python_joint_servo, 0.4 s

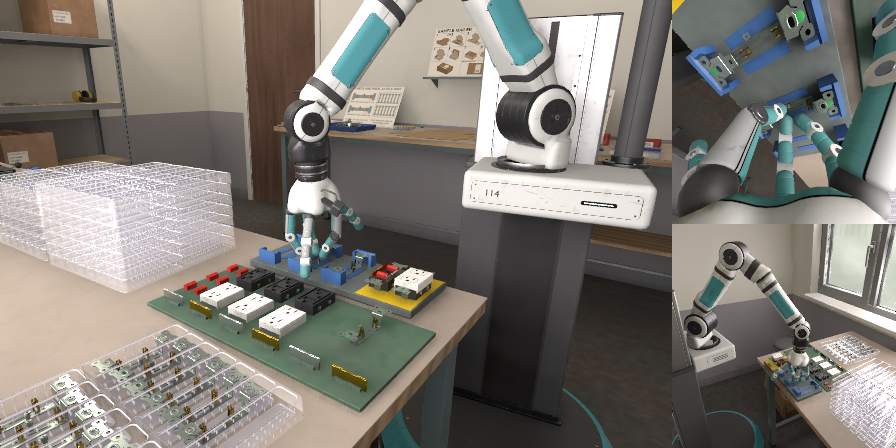R joints 48 27 116 -4 42 46, 352 -338 785, -10 3 -99, -1 -100 -3, 10, tips 0 -9 147, 111 -36 129, 13 18 147, -3 8 147, -111 -36 130. Torso joints 573. Base. Camera 1071 61 1103, -85 -43 -30, -45 89 0
arm.servo_j([0.832, 0.475, 2.025, -0.076, 0.737, 0.808])
arm.gripper.move(0.010)
arm.move_thumb(0.000, -0.009, 0.147)
arm.move_index(0.111, -0.036, 0.129)
arm.move_middle(0.013, 0.018, 0.147)
arm.move_ring(-0.003, 0.008, 0.147)
arm.move_little(-0.111, -0.036, 0.130)
torso.move(0.573)
base.move(0.000, 0.000, 0.000)

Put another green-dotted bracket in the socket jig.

arm.servo_j([0.832, 0.476, 2.025, -0.076, 0.734, 0.808])
arm.gripper.move(0.014)
arm.move_thumb(0.000, -0.018, 0.147)
arm.move_index(0.111, -0.037, 0.129)
arm.move_middle(0.012, 0.018, 0.146)
arm.move_ring(-0.009, 0.012, 0.148)
arm.move_little(-0.112, -0.036, 0.129)
